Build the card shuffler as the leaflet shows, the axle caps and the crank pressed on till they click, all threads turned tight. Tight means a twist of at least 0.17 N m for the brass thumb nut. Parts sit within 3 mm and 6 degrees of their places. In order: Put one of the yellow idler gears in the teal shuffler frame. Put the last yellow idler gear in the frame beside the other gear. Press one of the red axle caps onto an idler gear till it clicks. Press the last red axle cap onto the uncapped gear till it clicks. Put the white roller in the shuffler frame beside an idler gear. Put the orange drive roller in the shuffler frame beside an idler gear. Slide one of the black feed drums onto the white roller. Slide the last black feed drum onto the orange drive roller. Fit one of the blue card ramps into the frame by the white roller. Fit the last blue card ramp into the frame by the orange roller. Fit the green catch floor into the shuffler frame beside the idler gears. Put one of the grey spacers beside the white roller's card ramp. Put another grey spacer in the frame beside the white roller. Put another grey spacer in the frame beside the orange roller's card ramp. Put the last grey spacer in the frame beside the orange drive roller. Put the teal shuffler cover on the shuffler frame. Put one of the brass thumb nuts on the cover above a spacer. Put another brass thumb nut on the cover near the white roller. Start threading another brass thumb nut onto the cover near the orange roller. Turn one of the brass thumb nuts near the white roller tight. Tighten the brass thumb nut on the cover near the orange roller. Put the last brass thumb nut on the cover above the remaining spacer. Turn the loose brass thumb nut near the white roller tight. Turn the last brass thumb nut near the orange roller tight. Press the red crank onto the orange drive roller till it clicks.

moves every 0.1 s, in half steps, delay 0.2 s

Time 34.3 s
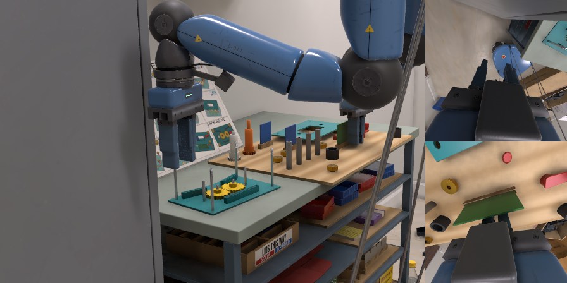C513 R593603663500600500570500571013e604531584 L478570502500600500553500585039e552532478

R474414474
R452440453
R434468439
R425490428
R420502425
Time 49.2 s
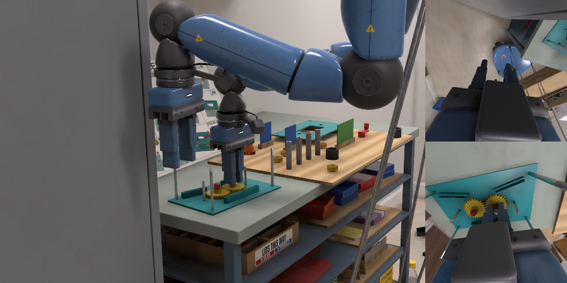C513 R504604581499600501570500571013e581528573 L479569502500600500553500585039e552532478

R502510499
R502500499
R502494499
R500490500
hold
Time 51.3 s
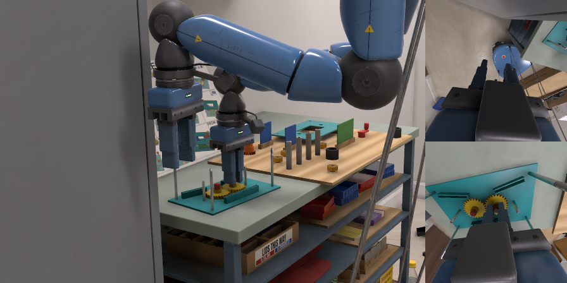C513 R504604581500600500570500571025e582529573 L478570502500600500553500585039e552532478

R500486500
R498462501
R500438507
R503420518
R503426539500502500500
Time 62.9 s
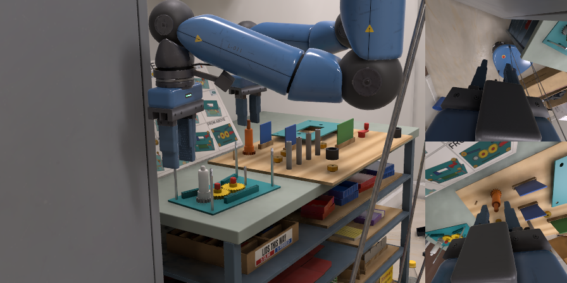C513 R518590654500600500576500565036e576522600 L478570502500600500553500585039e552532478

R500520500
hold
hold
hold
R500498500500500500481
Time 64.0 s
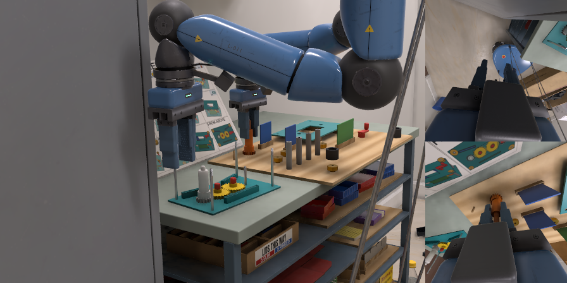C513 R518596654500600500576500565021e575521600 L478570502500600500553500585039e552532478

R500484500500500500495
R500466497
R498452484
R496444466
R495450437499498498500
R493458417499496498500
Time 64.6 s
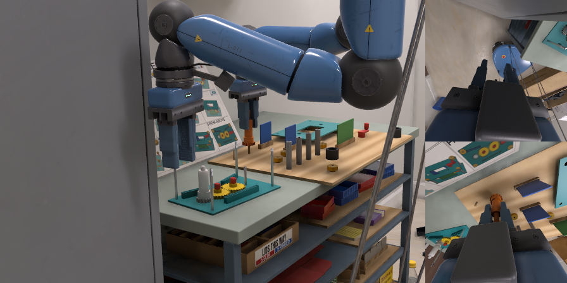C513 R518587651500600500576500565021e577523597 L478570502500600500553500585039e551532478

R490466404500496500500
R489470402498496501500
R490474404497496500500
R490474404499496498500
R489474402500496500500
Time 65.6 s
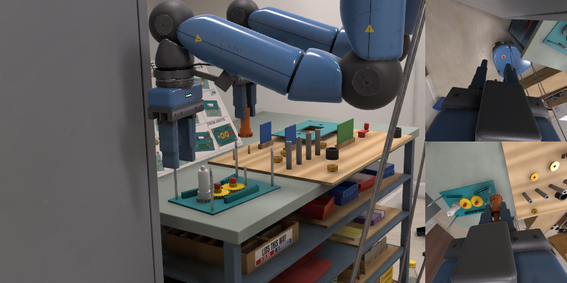C513 R512572598500600501571499570021e587530576 L478570502500600500553500585039e551532478

R495556459498498501500
R497552482
R501530494
R502508499
R500500500
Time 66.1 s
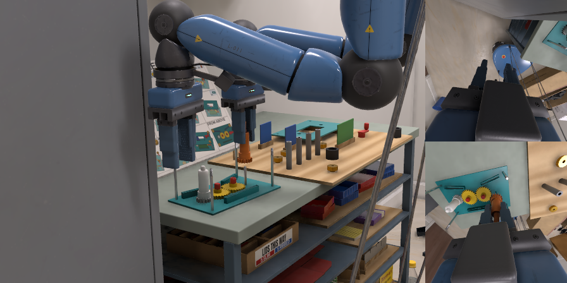C513 R511584589500600500571500571021e590530574 L478570502500600500553500585039e552532478

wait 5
R500498500
hold
hold
hold
R500504500499500498500
R500508500
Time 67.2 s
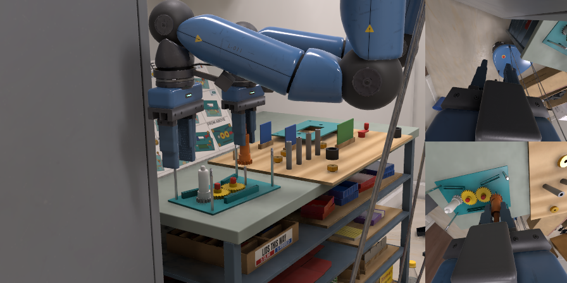C513 R511584589500600500571500571021e590530574 L478570502500600500553500585039e552532478

R500512500497500500500
R500514500
R501520502
R500528500
R500534500
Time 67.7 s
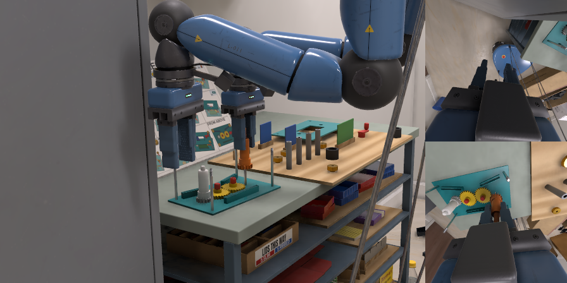C513 R511588589501600499570500571021e589530574 L478570502500600500553500585039e552532478

R500536500
R500532500
R502524499
R502512499
hold
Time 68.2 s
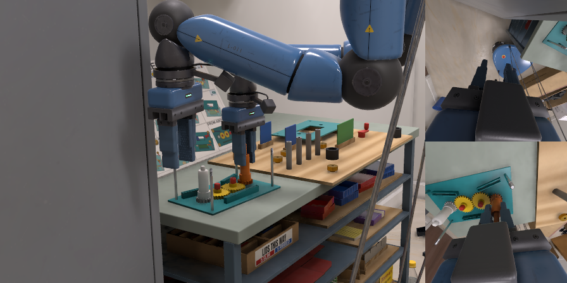C513 R511597589501600499571500571021e589530574 L478570502500600500553500585039e552532478

hold
R500502500500500500526
hold
hold
hold
hold
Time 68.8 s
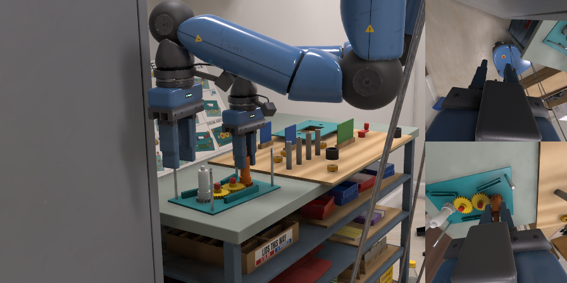C513 R511597588501600499571500571033e589530574 L478570502500600500553500585039e552532478

hold
R500484500
R500458500
R507436507
R520424515
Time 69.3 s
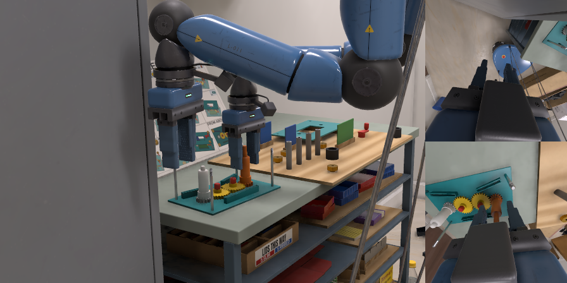C513 R511595589500600499571501571047e589530574 L478570502500600500553500585039e552532478

R541442530
R565476550
R581502562
R584510566502500499500
R584512566
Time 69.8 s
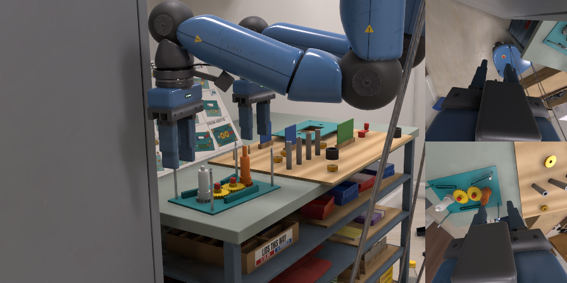C513 R522582597500600499571501571047e599532573 L478570502500600500553500585039e551532478

R585512565
R585512565
R582512564
R582514564
R584516566503500500500
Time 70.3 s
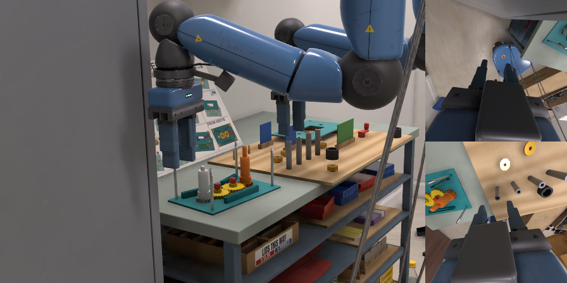C513 R548585617500600499571501571047e610532568 L478570502500600500553500585039e552532478

R581524563
R576536559
R560544546
R535548529
R518540514
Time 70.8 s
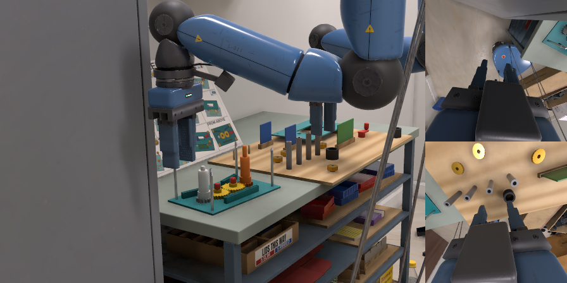C513 R567592632499600499571501571047e610532565 L478570502500600500553500585039e552532478

R506518505
hold
hold
R500500500
R500508500
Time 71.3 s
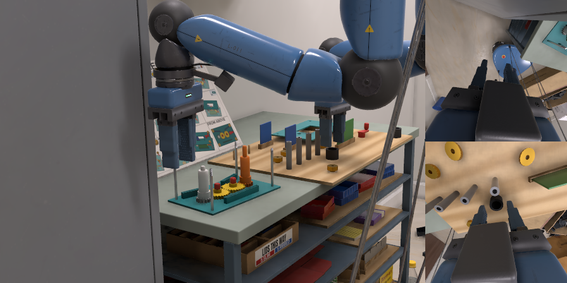C513 R571598634500600500571500571047e610532565 L478570502500600500553500585039e552532478

R500524500
R500532500
R500530500
R500520500
hold
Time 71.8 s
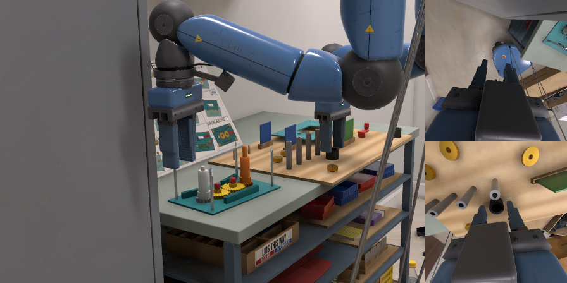C513 R571604634500600500571500571047e609532566 L478570502500600500553500585039e552532478

hold
hold
R500500500500500500481
hold
hold
hold
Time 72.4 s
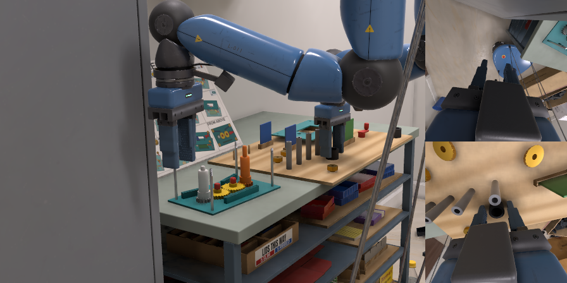C513 R570605634500600500571500571046e609532566 L478570502500600500553500585039e552532478

R502500499
hold
R499486498
R496462498500500500495
R489438491
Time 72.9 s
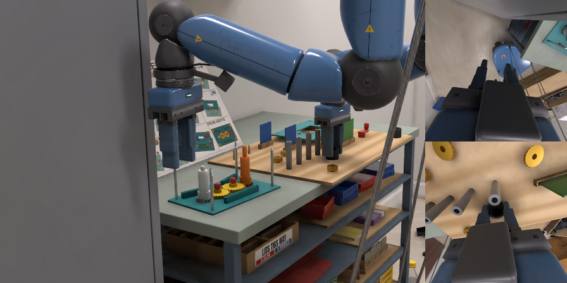C513 R571604634500600500571500571032e609532566 L478570502500600500553500585039e552532478

R475424479
R456426462
R440442450
R428462441
R423476437
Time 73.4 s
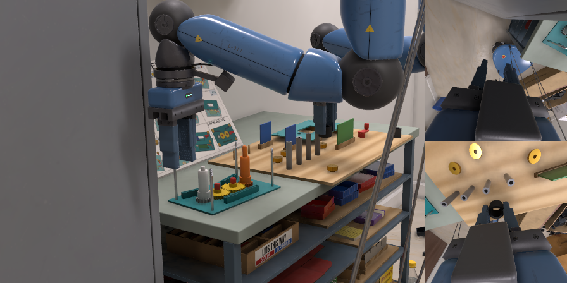C513 R561586626500600501571499571032e612532564 L478570502500600500553500585039e552532478

R422484435
R421488434
R420490432
R420490432
R421490434
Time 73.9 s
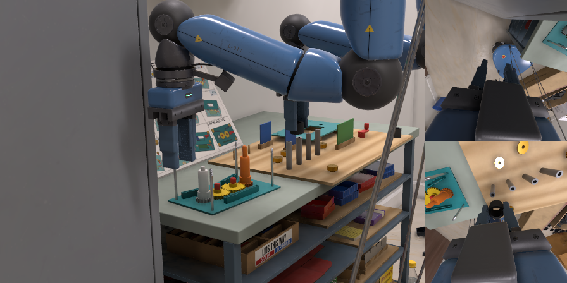C513 R540582609500600501571499571032e609532569 L478570502500600500553500585039e551532478

R419490435
R421490434
R420490432
R420490432
R418490433
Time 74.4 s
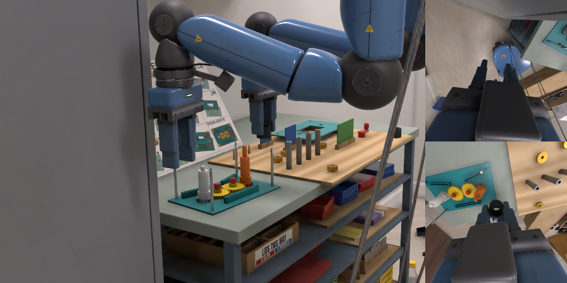C513 R518579590500600500571499571032e595531573 L478570502500600500553500585039e552532478

R418492433
R421494434
R424502434
R427514439
R442526453
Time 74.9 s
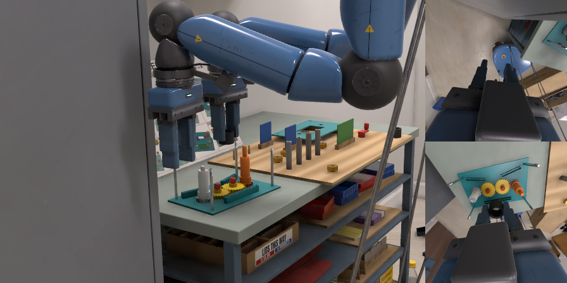C513 R496578572501600500571499571032e576527571 L478570502500600500553500585039e552532478

R464538469
R484534484
hold
hold
R501500502
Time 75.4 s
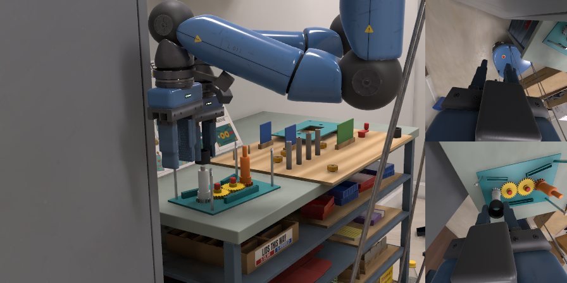C513 R487585564500600500571500571032e567523568 L478570502500600500553500585039e551532478

hold
R500506500
R500518500
R500524500
R500518500
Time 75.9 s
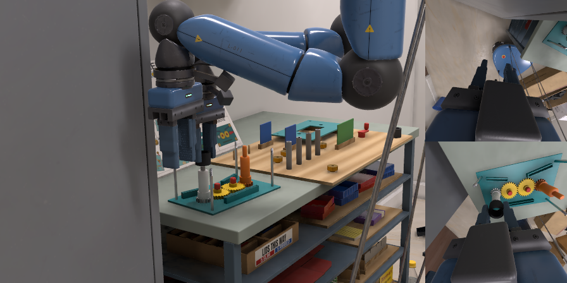C513 R487587564500600500571500571032e567523569 L478570502500600500553500585039e552532478

R500518500
R501524502
R500532500
R500538500
R500536500
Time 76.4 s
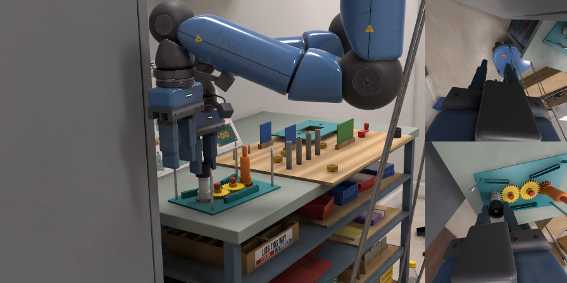C513 R487594565500600500571500571032e566523568 L478570502500600500553500585039e552532478

R500530500
R500520500
hold
hold
R503502500500500500515
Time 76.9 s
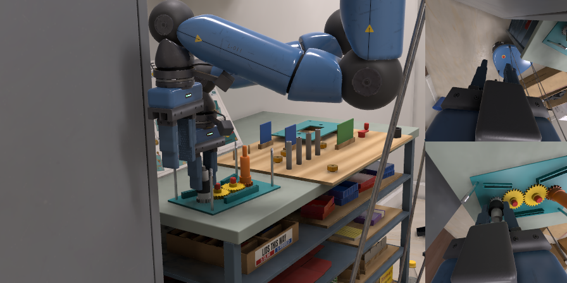C513 R487601565500600500571500571032e564522568 L478570502500600500553500585039e552532478

hold
hold
hold
hold
hold
R500494500
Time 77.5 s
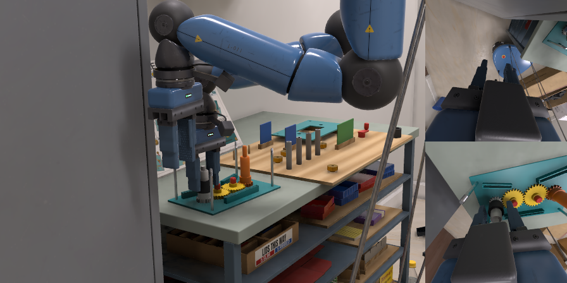C513 R487601565500600500571500571047e565522568 L478570502500600500553500585039e552532478

R499472498
R500448500
R506422505
R518412514
R544438538
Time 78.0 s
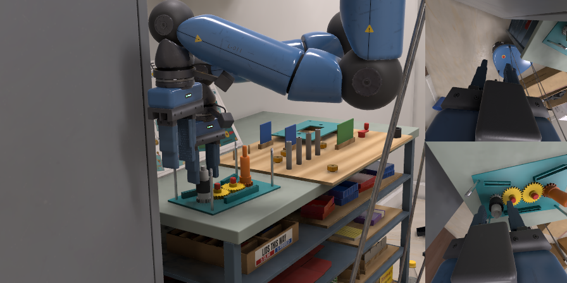C513 R488593565500600500571500571047e568523569 L478570502500600500553500585039e551532478

R569474559
R581496570
R583504571
R583508571
R581508570
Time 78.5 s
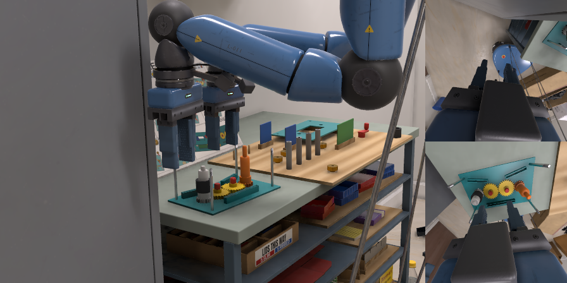C513 R503582578499600500571501571047e585529573 L478570502500600500553500585039e551532478

R581508570
R583508571
R583508571
R583508571
R583508571
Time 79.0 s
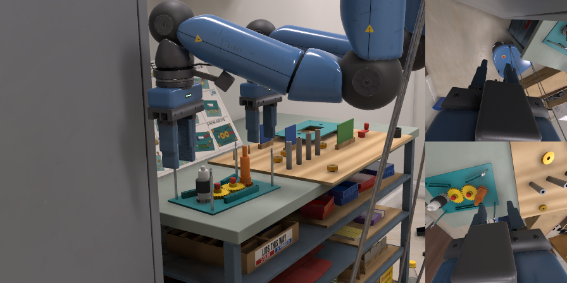C513 R526584598499600499571501571047e603532572 L478570502500600500553500585039e551532478

R583506571
R583506571
R583508571
R583508571
R581508572
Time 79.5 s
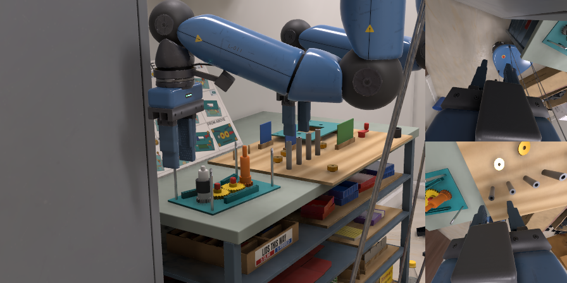C513 R549586617499600499571501571047e611532566 L478570502500600500553500585039e552532478

R581508572
R581506572
R581506572
R584508573
R584508573
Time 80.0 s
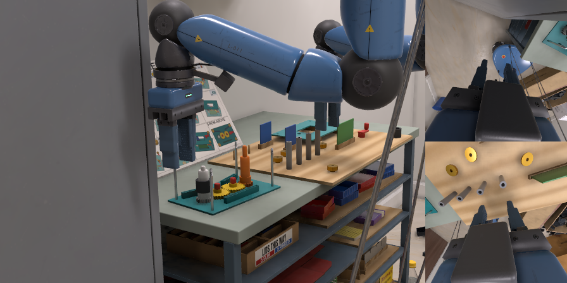C513 R571587637499600499571501571047e608532567 L478570502500600500553500585039e552532478

R583506571
R583506571
R584506573
R582506574
R582506574
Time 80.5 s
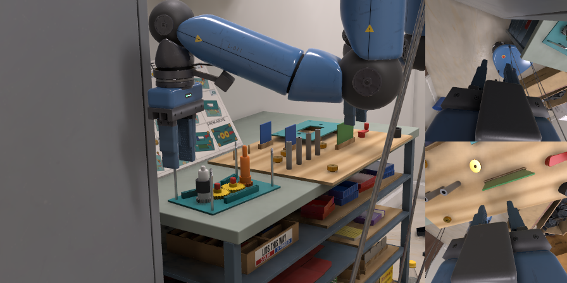C513 R594590656499600499571501571047e606532579 L478570502500600500553500585039e552532478

R584508573
R584510573
R580514571
R572520564
R554528548
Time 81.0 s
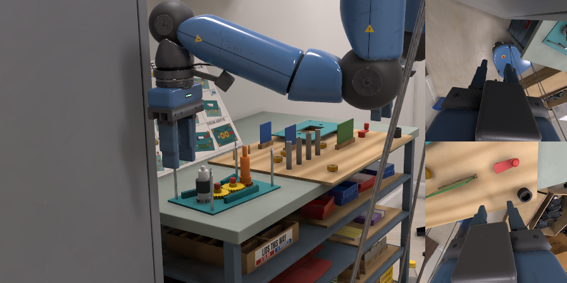C513 R617592676499600499571501571047e610527599 L478570502500600500553500585039e552532478

R534530530
R516520513
R505506504
hold
hold
